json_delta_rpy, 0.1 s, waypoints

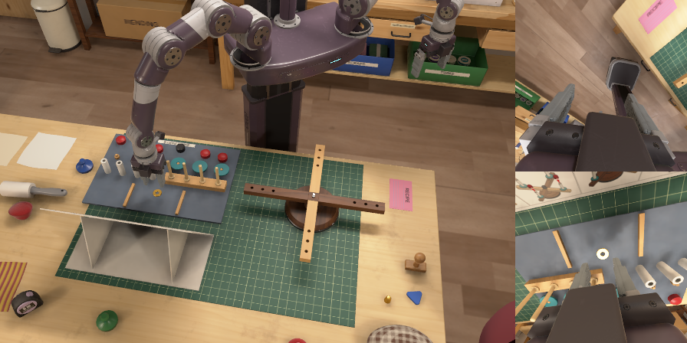R 169 -589 83, 0 1 -100, -57 -82 0, 44. L 285 343 314, 0 0 -100, 0 -100 0, 94. Base. Camera 1168 -665 1311, -57 25 -78, 42 91 -1

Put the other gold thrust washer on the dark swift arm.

{"right": {"position": {"x": -0.3, "y": 0.6, "z": -2.9}, "rotation": {"roll": -0.1, "pitch": -0.4, "yaw": 0.2}}, "left": {"position": {"x": -0.3, "y": 0.2, "z": 0.0}}, "base": {"forward": 0.2, "left": 0.1, "turn_left": 0.0}}
